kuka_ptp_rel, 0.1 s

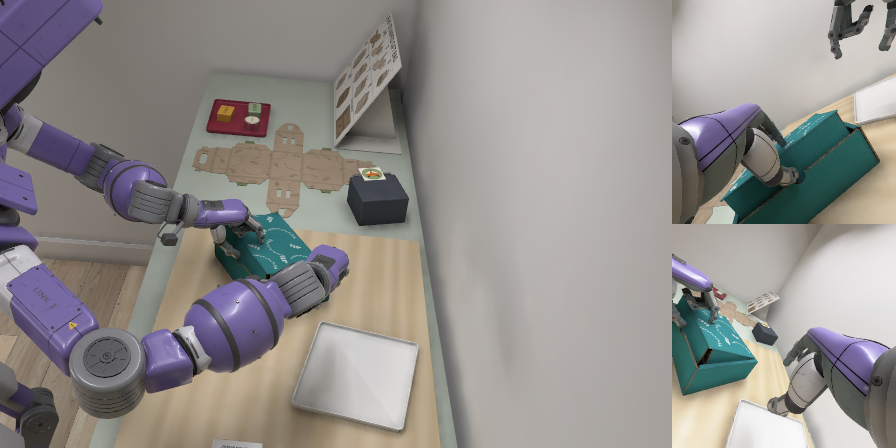R joints 80 65 -51 88 112 -43 -42, 595 -274 181, 30 30 -91, 65 63 42, 37, tips 15 11 124, 15 83 126, 6 43 74, -10 40 66. L joints 72 14 -70 114 -11 -91 68, 526 -56 123, 47 -3 -88, -88 5 -48, 24, tips 15 -20 124, 15 -73 126, 6 -44 71, -10 -40 63. Torso joints 445. Base. Camera 129 -1167 1038, 38 72 -58, 91 -40 10

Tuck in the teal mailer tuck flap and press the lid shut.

R: PTP_REL {A1 0.02, A2 0.03, A3 -0.03, A4 0.10, A5 -0.06, A6 0.04, A7 0.10}
L: PTP_REL {A1 0.05, A2 -0.49, A3 1.01, A4 -0.30, A5 2.20, A6 -0.85, A7 -0.75}
L: GRIP(24.5)
L: SET_thumb({thumb_x -0.3, thumb_y 2.1, thumb_z 0.1})
L: SET_index({index_x 0.6, index_y -5.4, index_z 0.2})
L: SET_ring({ring_x 0.0, ring_y -0.1, ring_z 3.0})
